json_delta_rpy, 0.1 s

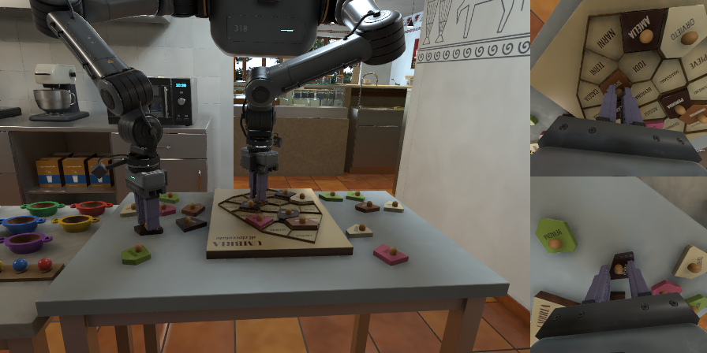R 405 -287 30, 0 0 -100, -78 -63 0, 33. L 284 -28 47, 0 0 -100, 77 64 0, 14. Base. Camera 1106 -99 349, -95 10 -29, 10 99 3

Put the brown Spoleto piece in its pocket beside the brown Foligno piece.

{"right": {"grip": 0.12}, "left": {"grip": 0.35}}
